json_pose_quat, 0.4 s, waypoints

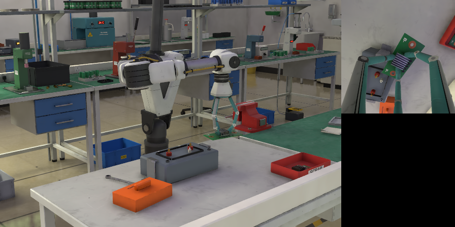R 473 -99 148, 1 1 -100, 95 -32 1, 35, tips 0 -17 198, 23 13 199, -24 14 199. Base. Camera 1604 -1598 671, -67 71 -23, 73 68 -1
{"arm": {"position": [0.473, -0.099, 0.148], "rotation": [0.000, -0.812, -0.584, -0.005], "gripper": 0.035, "thumb": [0.000, -0.017, 0.198], "index": [0.023, 0.013, 0.199], "middle": [-0.024, 0.014, 0.199]}, "base": [0.000, 0.000, 0.000]}

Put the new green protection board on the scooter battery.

{"arm": {"position": [0.404, -0.228, 0.147], "rotation": [0.000, -0.762, -0.647, -0.001], "gripper": 0.020, "thumb": [0.000, -0.008, 0.195], "index": [0.004, 0.007, 0.193], "middle": [-0.005, 0.007, 0.193]}}
